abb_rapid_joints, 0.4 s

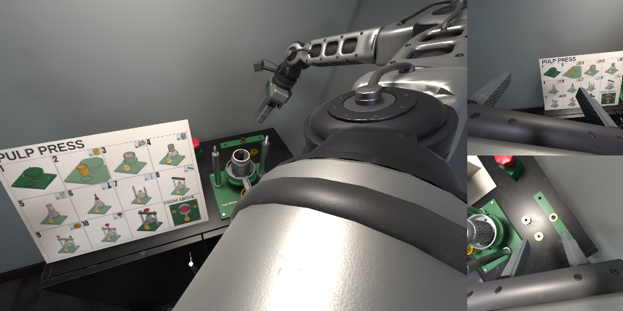R joints 67 107 -90 88 -61 54 -58, 307 -587 168, 35 19 -92, 46 -89 0, 52. L joints 38 53 -10 138 -110 70 0, 425 150 423, 69 -61 -39, -72 -63 -30, 110. Torso joints 483. Base. Head -57 47. Camera 83 -67 556, 37 -57 -73, -84 -54 0
T_ROB_R: MoveAbsJ [67.1,106.9,-90.0,88.0,-60.7,54.2,-58.3], vmax, fine, tool0;
T_ROB_R: g_MoveTo 52.4;
T_ROB_L: MoveAbsJ [38.3,53.3,-9.9,138.3,-109.6,70.0,0.3], vmax, fine, tool0;
T_ROB_L: g_MoveTo 110.0;
Set_torso [483.0];
Set_base [0.0,0.0,0.0];
Set_head [-57.2,46.9];

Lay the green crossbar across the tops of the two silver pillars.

T_ROB_R: MoveAbsJ [68.9,91.6,-106.1,62.1,-30.1,56.4,-98.0], vmax, fine, tool0;
